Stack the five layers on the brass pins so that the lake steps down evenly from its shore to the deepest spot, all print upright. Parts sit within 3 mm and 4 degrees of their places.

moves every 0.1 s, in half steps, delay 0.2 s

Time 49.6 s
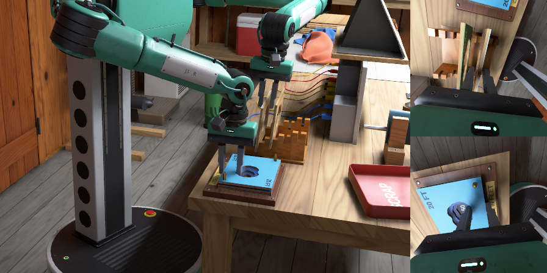C521 R520645560500600498403500525031e438554535 L545619617494600501403494525016e588554701

hold
hold
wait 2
R499498502500500500510 L499484502
R499498502500500500508 L501464502
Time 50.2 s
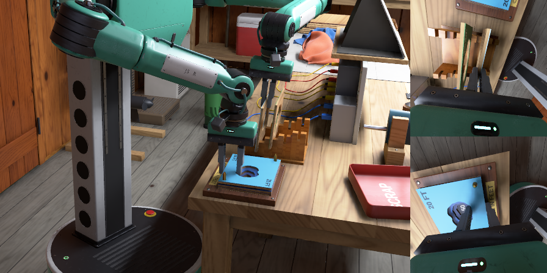C521 R520645560500600498403500525031e438554535 L545619617494600502403493525005e588554701

L504434501
R499496504 L504410501
R499484502 L504398499
R498468501 L506396500500498500500
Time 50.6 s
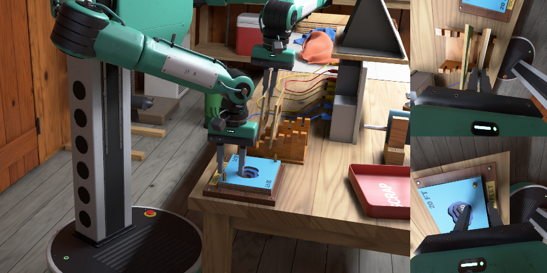C521 R520645560500600498403500525039e438554535 L546603617494600501403494525005e588548702

R498450501500504500500 L503406497498496501500
R499436502502506501537 L500420494497492503500
R502436501505512504500 L496446491496484507500
R504444501510520507500e505476504 L494472486493476510500
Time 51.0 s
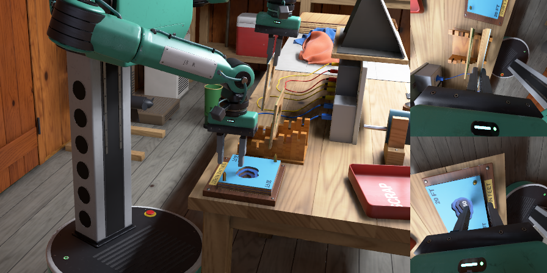C521 R520633560499600500404500529055e436550534 L547584616492600500402492520005e587538702

R504446501514526508500 L491486481492470514500e501498504
R506440502516530509500 L489492478492468514500e501498502
R504438501516532511500 L488494478490468514500e503510503
R504442501516532511500 L488498478490468514500
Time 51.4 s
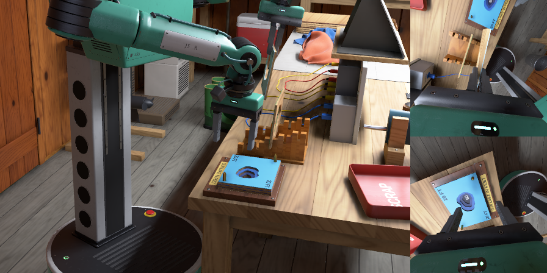C521 R522622560495599510411491545076e436544535 L545581611484598492401484501005e587537703

R506440502516530509500 L489494478490468514500
R506438502516530509500 L489494478490468514500
R506438502518532511500 L488494478490468514500
R508440502518532511500 L489494478492468514500
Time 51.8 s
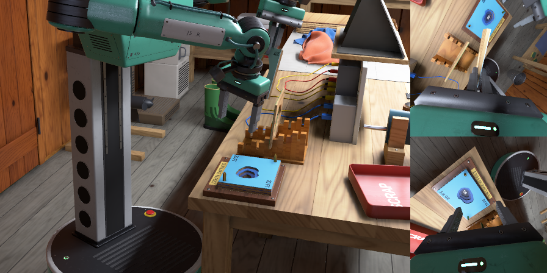C521 R523607560491596526428476565076e436541535 L542581605476595478407471476005e588540704

R508440500516530509500 L491494479492468514500
R506438500516530509500 L489494478490466514500
R506440502516532511500e507482504 L489494478490468514500
R508440502516532511500 L489494478490468514500
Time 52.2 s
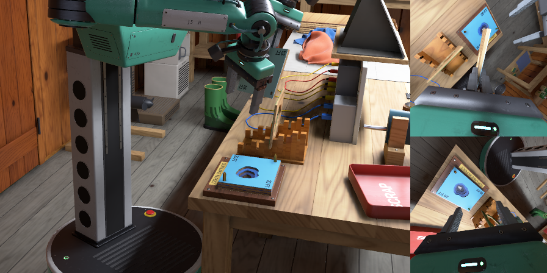C521 R525596559492592538445464575076e436539535 L541580600473591467418460458005e588542705

R508444502516532509500 L492494477490468514500
R506454502516530509500 L491494479490468514500
R503468503516530509500 L491492479492468514500
R503482505516532509500 L492492477492468514500
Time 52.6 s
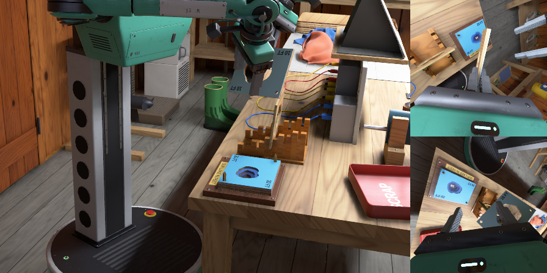C521 R527583559497585553470449581076e435536536 L538579594474584453439447441005e589543706

R503490505516532509500e492504498 L492494477490468514500
R503494505516532509500 L491494479490468514500
R500496506516530511500 L493492479490468514500
R500496506516530511500 L493492479490468514500e498494493
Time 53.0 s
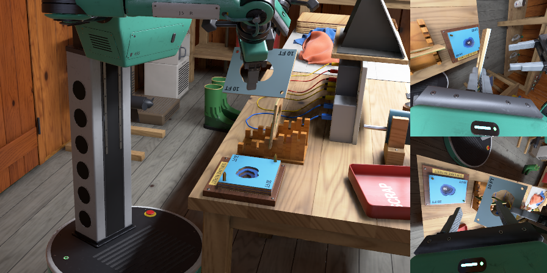C521 R528581560504579562491439579076e432537535 L537578589477579443458439433005e588544706

R503496505514528508500 L493492481492470512500
R503496505513524506500 L494492484493476510500
R501498504509518505500 L496496491494484507500
R499498502505510504500 L499498498496490505500
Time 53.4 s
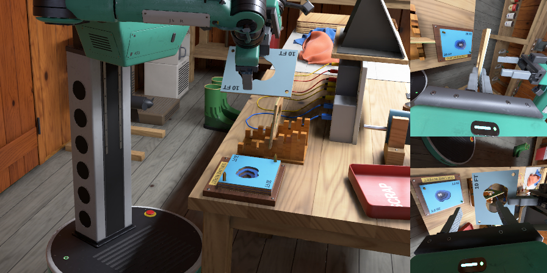C521 R528581560513572568512431571076e428539534 L536577585484573434480432430005e588543704

hold
hold
R504504509501500498473
R508512515
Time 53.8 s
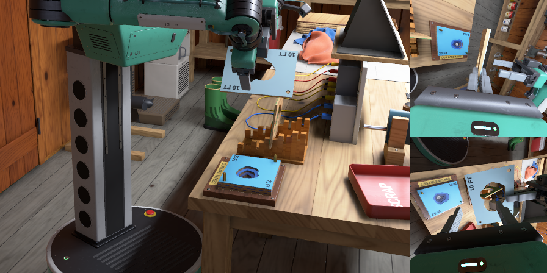C521 R528581560515570569516429569075e427540534 L536577584485572432484430430005e588543704

R515524521
R522532527500498500500
R519532528e528510504
R516528525501500498500e524508503
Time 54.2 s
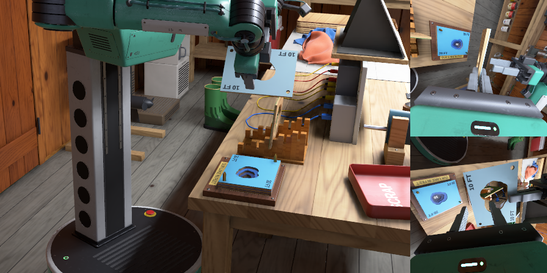C521 R532587565515570570515428568049e430542534 L536577584485572432484430430005e588543704

R511520522501500498500
R504516522
R503512518 L499498502
R503508511
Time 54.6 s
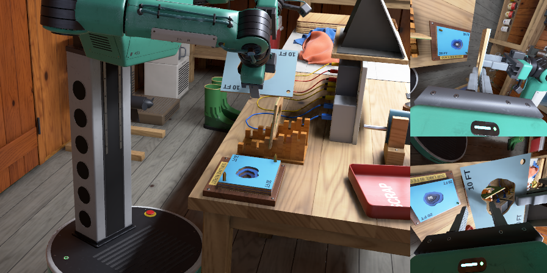C521 R534592569515570570515428568049e433544534 L536577584485572432484430430005e588543704

hold
hold
R499498504500500500460
R499498504500500500460
R499498504500500500460
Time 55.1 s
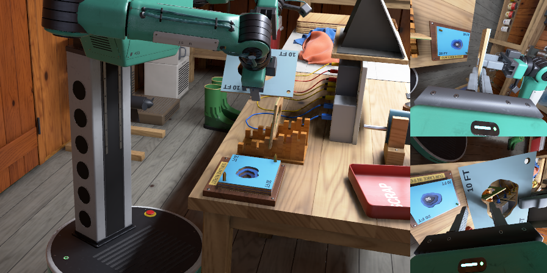C521 R535593570515570570515428568049e433545534 L536577584485572432484430430005e588543704

R498498501500500500490
R498498501500500500490 L499498502500498500515
R499498502500500500490
L499498504
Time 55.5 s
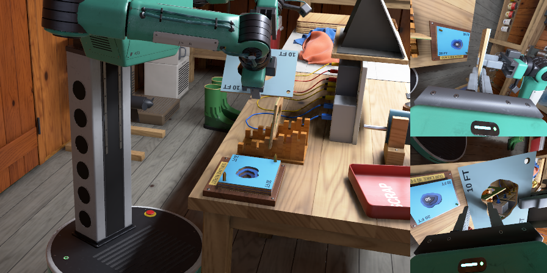C521 R535593570515569570515428568039e433545534 L536577584485572432484430430005e588543704

R499496504
L499496504
L502486515
R499500502498498499500 L505474526498502499500
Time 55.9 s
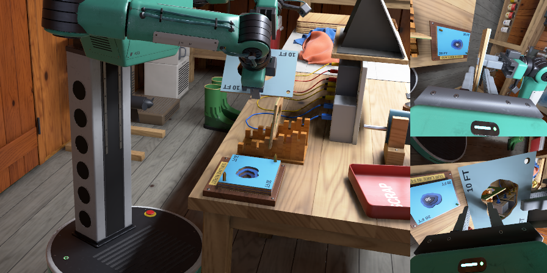C521 R535593570515569570515428568039e433545534 L536576584485572432485430430020e588543704

R501504502497494497500 L507468535501504498500
R504510501495488496500 L508472540503510497500
R505518497489480495500 L510492532504518493500
R506526493486474492500 L508510523507524490500
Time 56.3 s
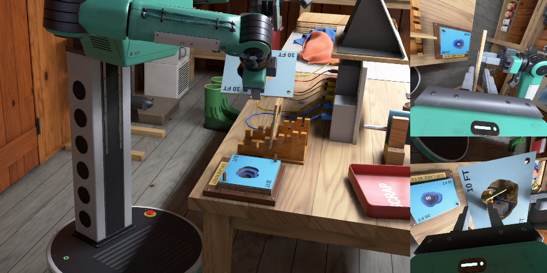C521 R535595570513571569510429570039e435545534 L537571591484572433481431430020e589541710

R508530494484470489500e537500510 L509522519508530488500
R506530493484470489500 L509524519508532486500
R508528494482470491500 L509524521510532486500
R506530493482470491500 L509524521510532486500
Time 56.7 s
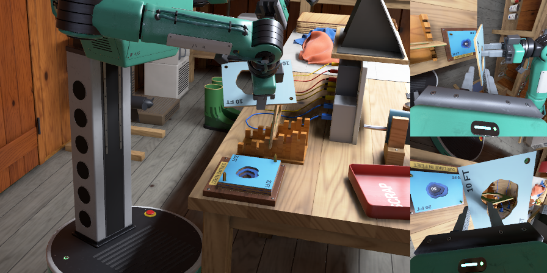C521 R537602568503579562486439578039e442545536 L540575595477579443457439434020e590543712

R508530494482468489500 L509526519508532486500e500506494
R508530492484468489500 L509526519508534486500
R508528492484470491500 L509524521510534486500
R508530492482470491500 L511524522511532484500
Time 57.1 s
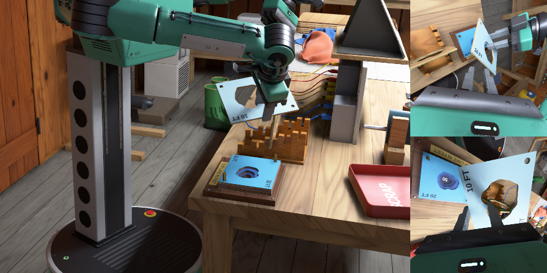C521 R539608566496585552465450579039e448546538 L542581599473584453437448442020e590544712

R509530490482470489500 L511524520509532484500
R508530492484468489500 L511524520508532486500
R508528492484468491500e530502512 L511524520508532486500
R510528493482470491500e526500511 L512524522510532486500
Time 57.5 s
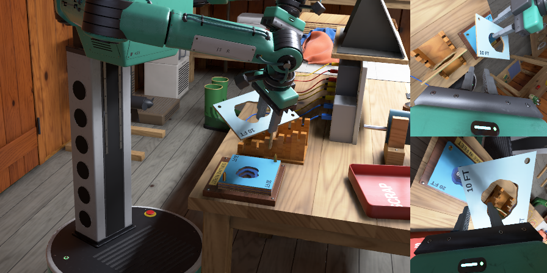C521 R541616564492592539443464573039e453548540 L545586603473590466419460457020e590546710

R508526494482470489500e521504508 L512522522510532486500
R504528495484468489500e515506506 L513522520508534486500
R501530496484470489500e511504505 L513524520508534486500
R499530496482470489500 L513524520510532486500
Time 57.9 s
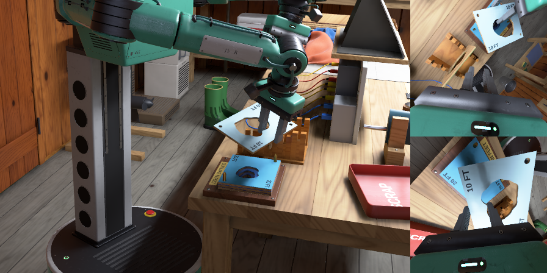C521 R543622562491596525424477561039e457548542 L548592607476595479407471477020e589546708

R501526496482470489500 L514522518509532484500
R501526498484470489500 L514522518509532484500
R501526498484470491500 L513522520508532486500
R501524498484470491500 L514522518508532486500
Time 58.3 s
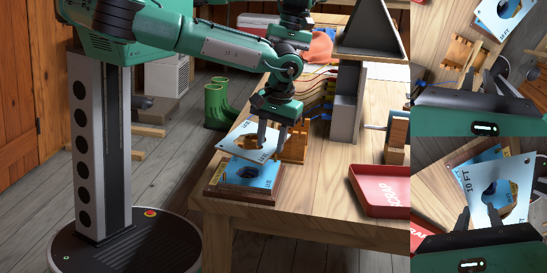C521 R543629561495599510410491543039e457549542 L551598611483598491401483500020e589546705

R501520498488476492500 L512520518508528488500
R498514499491484495500 L510514515507522490500
R498506499495492496500 L507508510506514493500
L503504505503508497500
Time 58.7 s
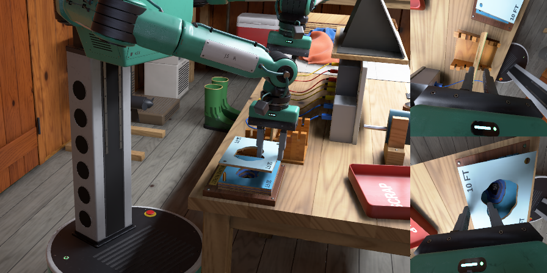C521 R544635560500600500404500526039e457550542 L554602615492600500403492521020e588546704

hold
hold
hold
R499502502e507496504 L498504501
R499508502e511500505 L496510499
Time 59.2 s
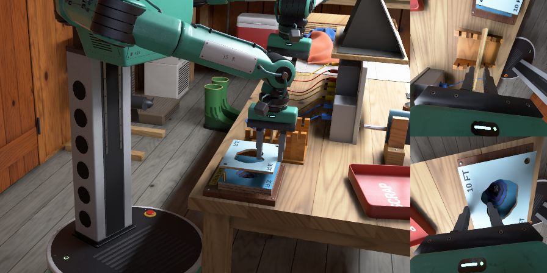C521 R544635560500600499403501525039e457550541 L555603615493600502403493524020e588546703

R500512500499500502500e511508505 L495520496498500499500
R498518499e511514505 L493528496
R498522501e508520502 L492536498e498518491
R498522501e508520502 L494540500e498510491
